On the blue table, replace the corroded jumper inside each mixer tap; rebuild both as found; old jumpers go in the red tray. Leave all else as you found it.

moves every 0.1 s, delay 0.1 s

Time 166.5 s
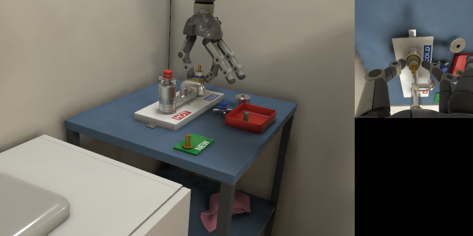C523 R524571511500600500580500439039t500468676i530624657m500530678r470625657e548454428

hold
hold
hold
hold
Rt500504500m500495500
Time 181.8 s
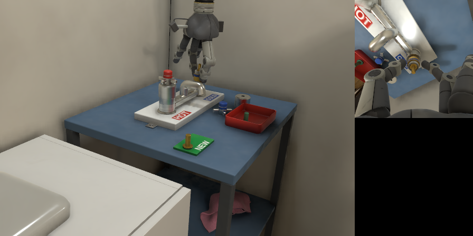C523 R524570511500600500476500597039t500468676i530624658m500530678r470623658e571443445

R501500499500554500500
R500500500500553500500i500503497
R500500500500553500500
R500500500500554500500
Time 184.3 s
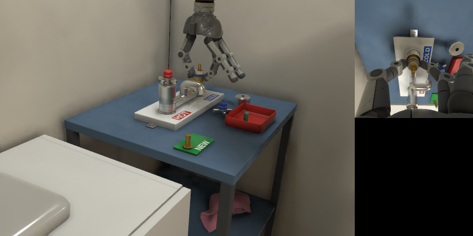C523 R524570511500600500587500450028t500471676i530621661m500523678r470624658e550452428

R500499500500451500500i500492506m500486495r500492506
R500499501500447500500t500509497i500491506r500492506
R500499500500446501500i500492506r500492506
R500499500500446501500i500492505r500492505
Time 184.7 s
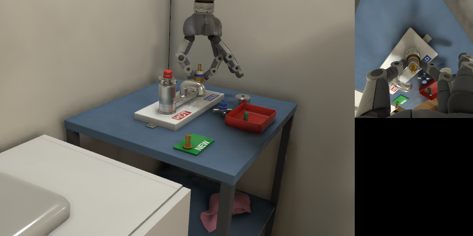C523 R524570511500600500599500512026t500473675i530613666m500522677r470615665e555448433

R500499500500446500500i500492505r500492505
R500499500500446500500i500496502r500492505
R500499500500446500500i500495502r500492505
R500499499500446500500i500495502r500492504
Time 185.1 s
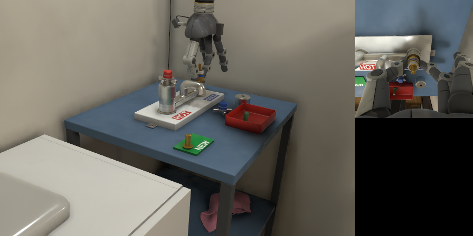C523 R524570511500600500558500582026t500473675i530604672m500522677r470606671e563445439

R500499499500446500500t500509498i500494503
R500499499499447500500i500494503r500496502
R500499499499447500500i500495502r500496501
R500499500500446500500
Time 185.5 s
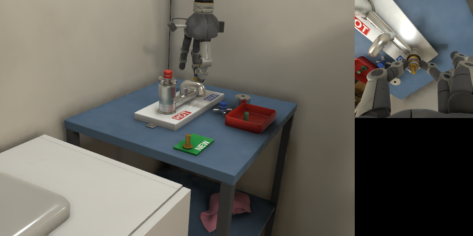C523 R524570511500600500469500595026t500474675i530597675m500523678r470597675e569443444

R501499499500446500500
R500499499500446500500
R500499500500447500500
R500499500500451500500
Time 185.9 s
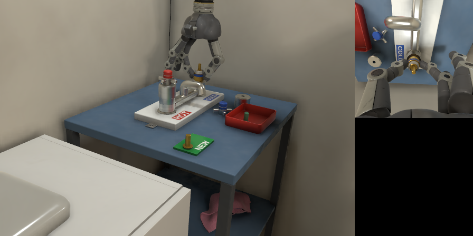C523 R524570511500600500414500551026t500474675i530595676m500523678r470594676e576442449

R501499500500456500500
R501498500500466500500
R500497500500478500500
R500497499500489500500
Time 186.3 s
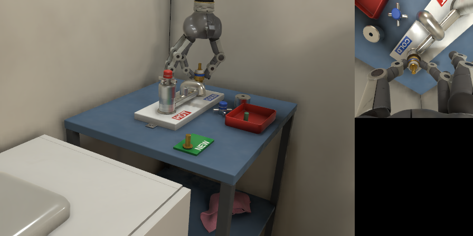C523 R524569511500600500401500484026t500474676i530595676m500523678r470594676e581442453

hold
R500500500
hold
R500499500
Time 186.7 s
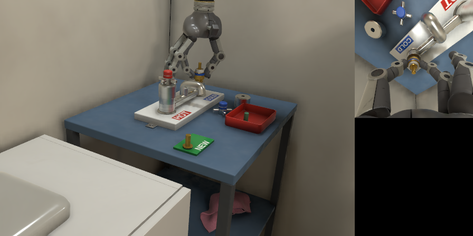C523 R524569511500600501403500478026t500474676i530595676m500523678r470594676e582442454

R500496500
R500492500
R500483500
R499477500
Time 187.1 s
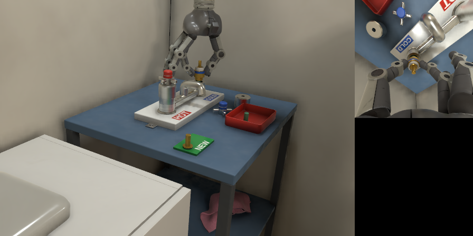C523 R524567511500600501402500478026t500474676i530595676m500523678r470594676e582442453

R491484503500498500500
R480497506499496499500
R470514510499493499500
R464527512500491500500
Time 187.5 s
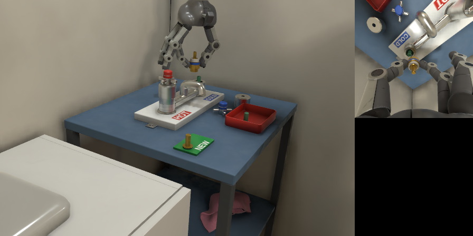C523 R518562513500600500404500474026t500474676i530595676m500523678r470594676e581442453

R463533512501490500500
R466534511501490501500
R474531509500492501500
R483524507500495501500
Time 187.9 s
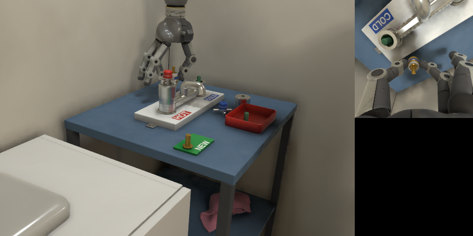C523 R503576518501600499408500460026t500474676i530595676m500523678r470594676e570460459

R490517504
R495511501
R499507500
R500504500501500500500
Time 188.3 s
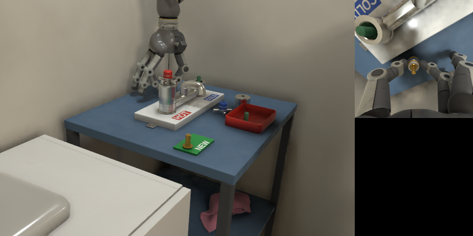C523 R499583520500600499410500457026t500474676i530595676m500523678r470594676e566470462

R501502500
R500500500
hold
hold
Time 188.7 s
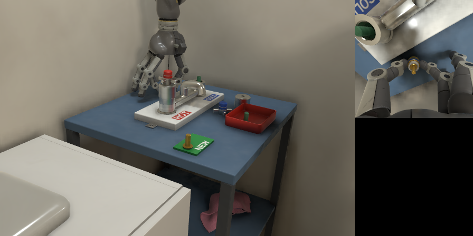C523 R499584520500600500410500457026t500474676i530595676m500523678r470594676e566470461

Rt500506498m500489497
R500500500500499500500t500502499m500496499
R500498500t500499500m500501500
R500496500500500500500t500498500m500502500
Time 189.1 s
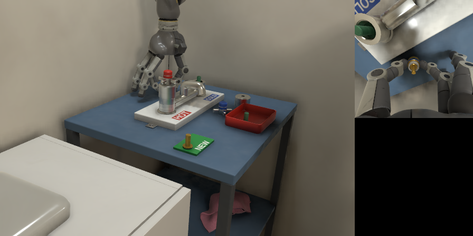C523 R499584520500600500410500456027t500473676i530595676m500523678r470594676e566470462

R501488500500501500500t500497500m500503500
R501480500t500501500i500530481m500497499r500530481
R500471500t500506499i500526484m500491498r500527484
R502466499t500509498i500513492m500486496r500514492
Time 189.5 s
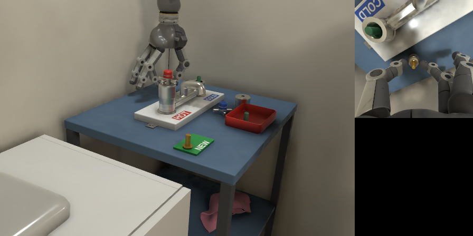C523 R499579520500600500410500457031t500471676i530601673m500525678r470600673e566467461

R513470495500501500500t500502501i500509493m500499501r500509493
R526477491500503500500t500500501i500506495m500501501
R538482487500504500500t500503499i500501499m500496499r500502499
R545485485499505500500t500501500i500501499m500499500r500503498
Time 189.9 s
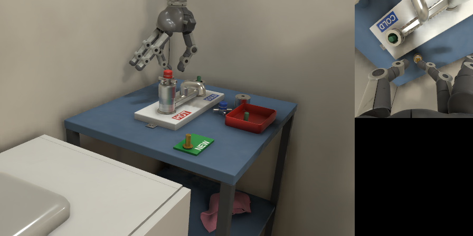C523 R505567518500600501409500459019t500476676i530623658m500518677r470622659e572455458

R542491486499504500500i500505496m500503501
R533498489499503499500t500500501i500503497
R519509494i500504496r500502498
R507517498i500502498
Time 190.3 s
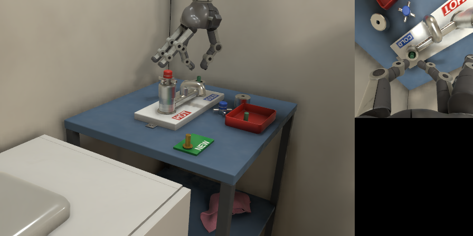C523 R523563511500600500407500464019t500477676i530622659m500520678r470623659e583441453

R501518500
R500514500500501500500
R500507500
R501504500
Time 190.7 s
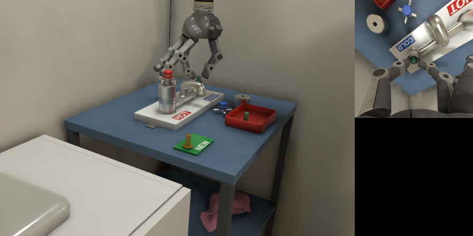C523 R524570511500600500406500465020t500477676i530625657m500520678r470623659e582443455

R500502500
hold
hold
hold
R500500500500499500500t500505500m500496500r500502498
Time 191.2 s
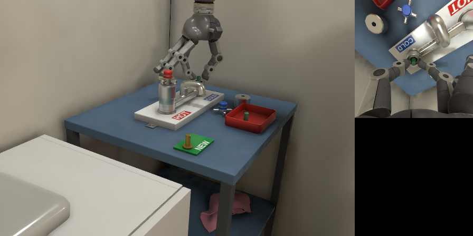C523 R524570511500600500406500465020t500477676i530625657m500520678r470623659e582443455

hold
Rt500505500m500496500
Rt500505500m500495500
Rt500505500
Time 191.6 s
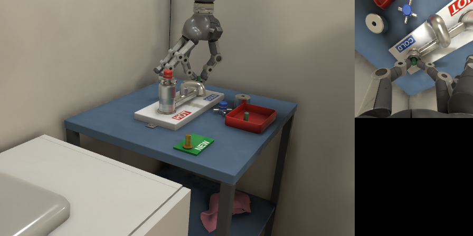C523 R524570511500600500407500464011t500482676i530625657m500516678r470622659e582443455

Rt500501500m500499500
R500499500t500503498i500498502m500495497r500502498
R500496500t500506497i500493506m500489495r500498502
R500490500t500509496m500486494r500494505
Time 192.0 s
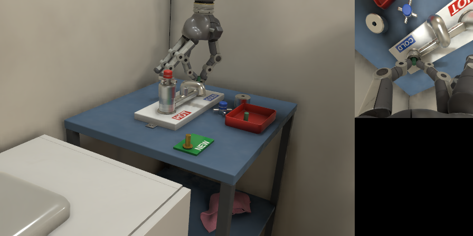C523 R524570511500600500407500464008t500483676i530624658m500515678r470621660e582443455

R500483499i500492506r500492507
R502476498i500492506r500492506
R505472494i500492506r500493505
R515477482i500492505r500494504
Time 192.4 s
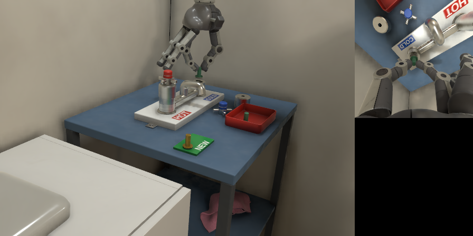C523 R524562510500600500407500464007t500484675i530614665m500514677r470612667e584440453

R525485471i500492505r500494504
R532492464i500492505
R535496460i500492505r500496502
R536501458i500492504
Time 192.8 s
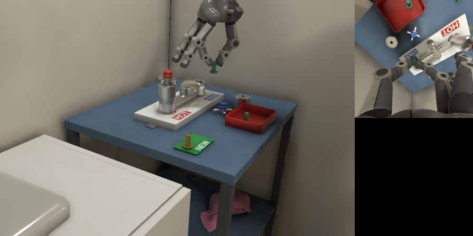C523 R535556497499600501407500464007t500484675i530605672m500514677r470606671e591428443

R536506458
R535514461i500496502r500496502
R532523465i500496502r500495502
R523532474
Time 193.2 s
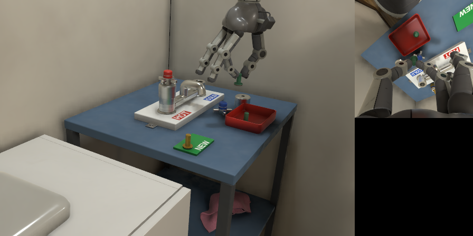C523 R550560478499600501407500464007t500484675i530597675m500514677r470602673e599419432

R513537484r500496502
R506535493i500499500r500495502
R502529498
R500520500
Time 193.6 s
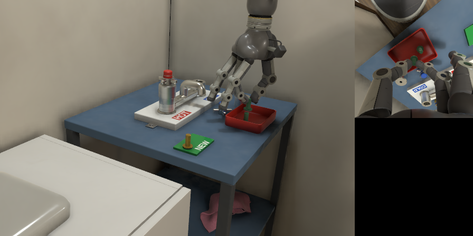C523 R556576472500600500406500465007t500484675i530594677m500514677r470596676e596422436

R500512501
R500507500
R500504500
hold
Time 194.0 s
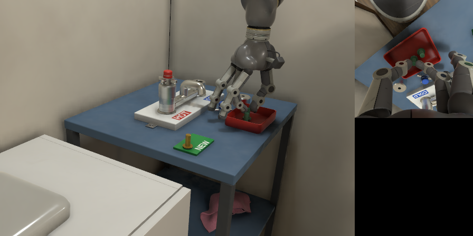C523 R556581472500600500407500464007t500484675i530594676m500514677r470594676e593426440

hold
R500500500
hold
Rt500507497m500490496
